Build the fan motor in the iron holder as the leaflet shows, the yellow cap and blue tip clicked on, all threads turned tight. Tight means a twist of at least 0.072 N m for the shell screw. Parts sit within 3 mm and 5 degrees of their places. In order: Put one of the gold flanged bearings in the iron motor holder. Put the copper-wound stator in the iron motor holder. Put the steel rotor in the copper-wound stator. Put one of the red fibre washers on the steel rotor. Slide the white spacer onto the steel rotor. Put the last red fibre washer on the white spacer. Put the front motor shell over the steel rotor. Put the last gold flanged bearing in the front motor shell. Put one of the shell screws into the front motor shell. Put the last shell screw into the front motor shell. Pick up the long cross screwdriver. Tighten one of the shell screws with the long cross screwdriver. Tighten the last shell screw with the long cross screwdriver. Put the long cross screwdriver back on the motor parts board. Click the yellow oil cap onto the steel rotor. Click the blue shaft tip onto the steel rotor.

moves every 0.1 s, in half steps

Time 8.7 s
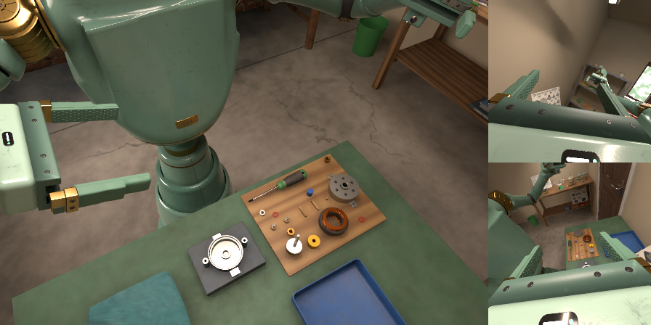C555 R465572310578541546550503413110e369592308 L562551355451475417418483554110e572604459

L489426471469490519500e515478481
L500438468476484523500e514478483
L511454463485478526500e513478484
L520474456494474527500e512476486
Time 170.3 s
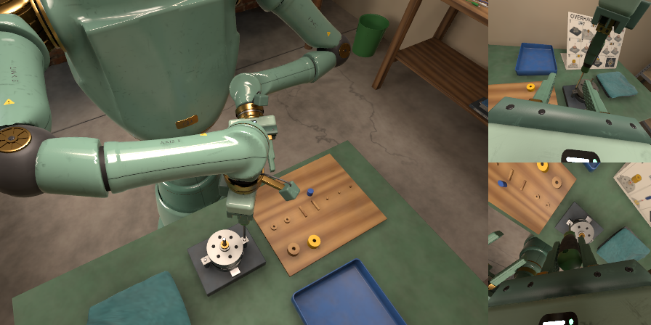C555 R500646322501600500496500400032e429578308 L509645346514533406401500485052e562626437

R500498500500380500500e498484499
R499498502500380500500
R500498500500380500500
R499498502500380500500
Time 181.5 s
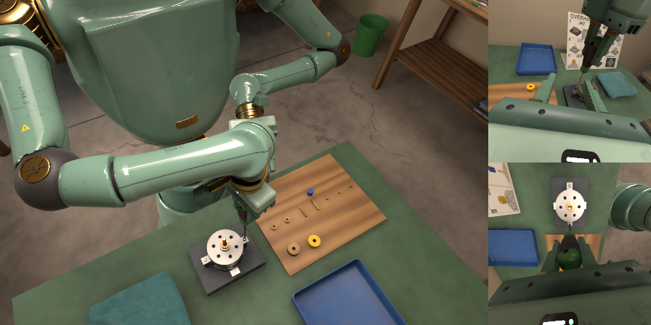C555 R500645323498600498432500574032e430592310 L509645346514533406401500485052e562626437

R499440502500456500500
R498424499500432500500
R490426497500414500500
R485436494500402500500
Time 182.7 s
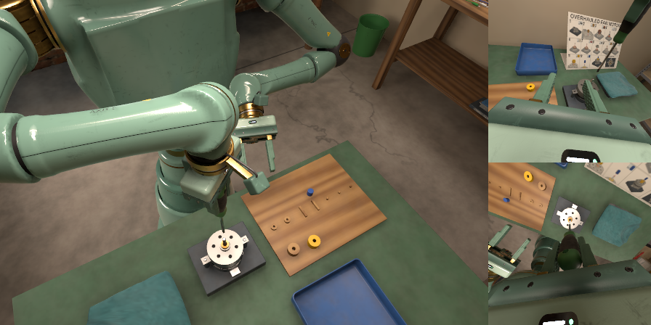C555 R488622316502600499459500409032e416565303 L509645347514533406401500485052e562626437

R472504484500394500500
R474512485500394500500
R471516486499394502500
R471516486499394502500
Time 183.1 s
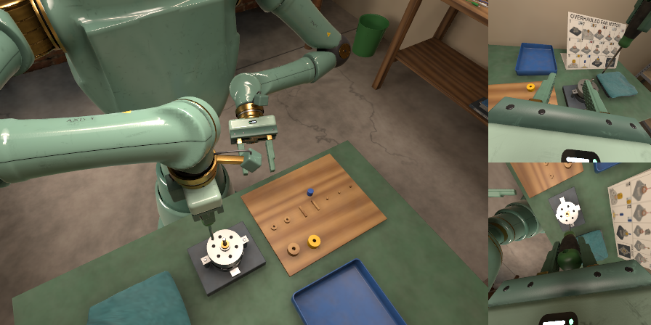C555 R481625313502600501544500410032e409562303 L509645346514533406401500485052e562626437

R472516484500394500500
R474518485500394500500
R477526487500400500500
R483538493499406502500
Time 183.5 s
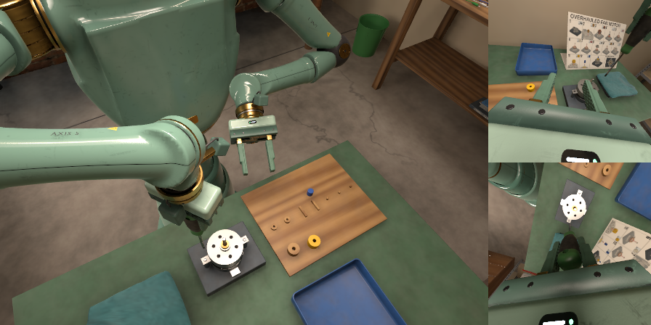C555 R476630310501600502593500464032e405561302 L509645346514533406401500485052e562626437

R489550496499414502500
R495556497500424500500
R498546499500442500500
R500532500500462500500
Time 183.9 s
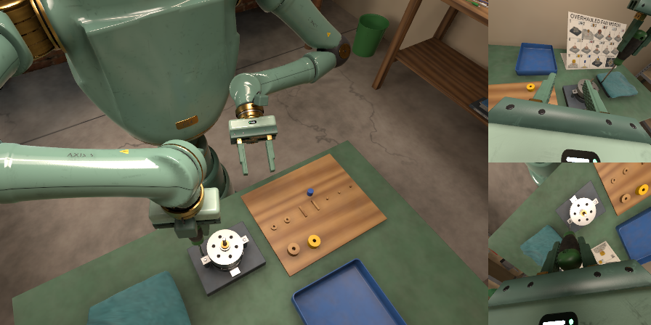C555 R475641309499600502599500513032e406565302 L509645346514533407401500485052e562626437

R499514502500480500500
hold
hold
hold
R502508501500496500500
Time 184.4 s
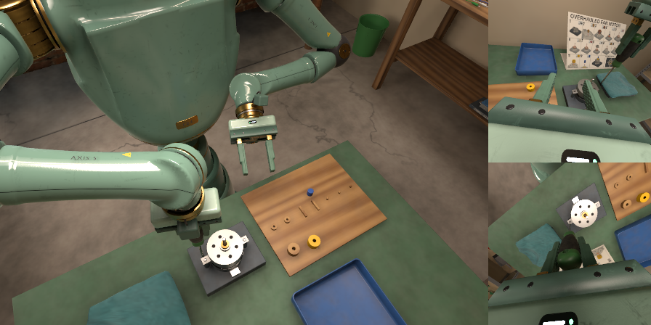C555 R475642309499600503598500518032e406566302 L509645346514533406401500485052e562626437

R502516501500490500500
R501520503500488500500
R499520502500488500500
R499518502500486500500
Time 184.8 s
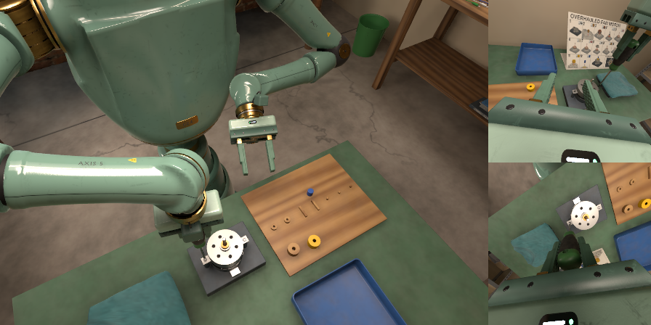C555 R475645310499600503597500525032e407568302 L509645346514533406401500485052e562626437

R500514500500488500500
R500510500500506500500
R500508500500528500500
R500506500500562500500
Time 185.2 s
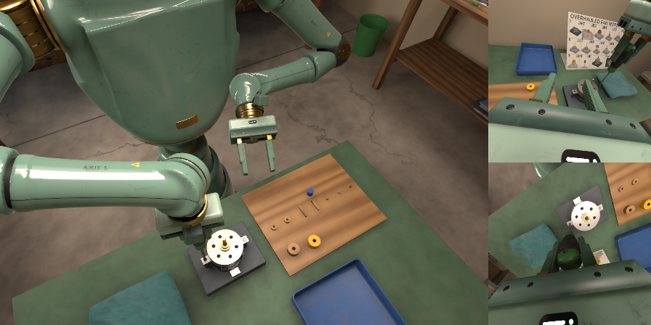C555 R475648309499600503598501522032e408569302 L509645347514532406401500485052e562626437

R498506499500590500500
R498506499500604500500
R498506499500606500500
R497506501498608499500e485530498
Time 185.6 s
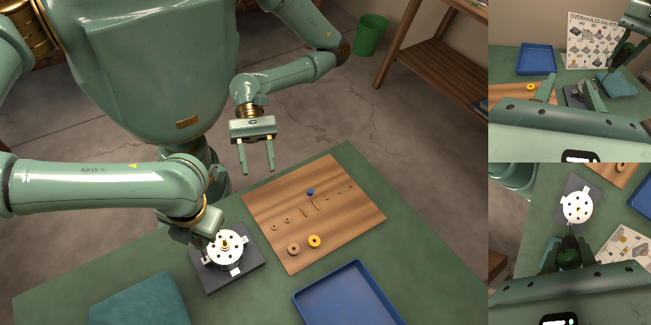C555 R475648309500600502589501454032e406573301 L509645347514533406401500485052e562626437

R497506501498608499500
R498506499501608498500
R498506499501608498500
R498506499500608500500
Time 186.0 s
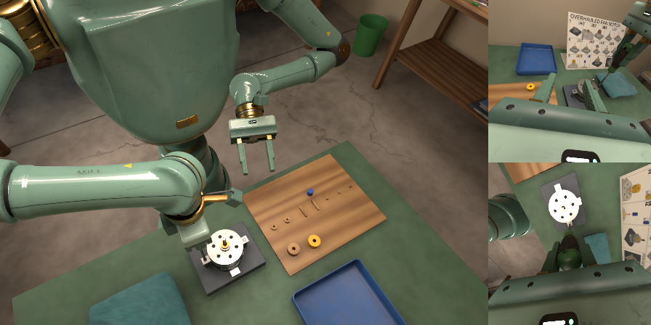C555 R475648309502600501540500408032e404578301 L509645347514532406401500485052e562626437

R498506499500600500500
R498506499500564500500
hold
hold
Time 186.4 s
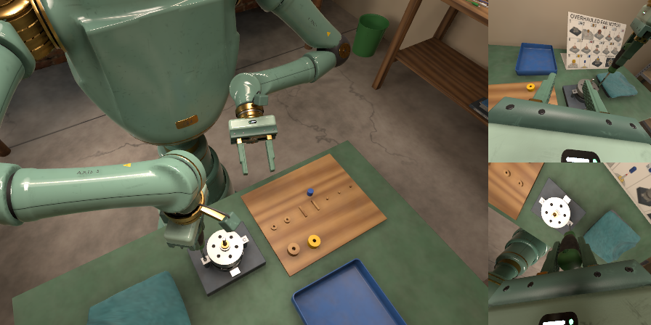C555 R475648310502600500484500401032e403581301 L509645347514533406401500485052e562626437

R498506499500502500500
hold
R500506500500508500500
R500506500500546500500
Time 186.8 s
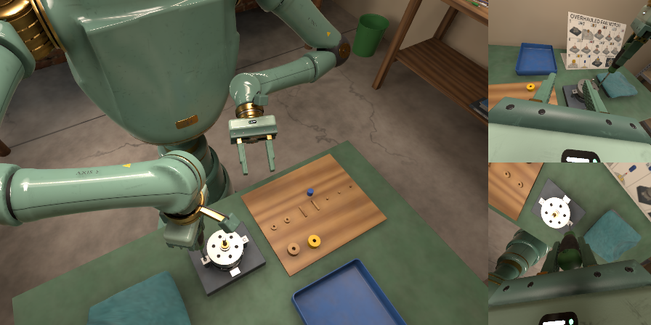C555 R475648309502600500483500401032e403581301 L509645347514532406401500485052e562626437

R500506500499590502500
R500506500500614500500
R500506500500618500500
R498506499500618500500
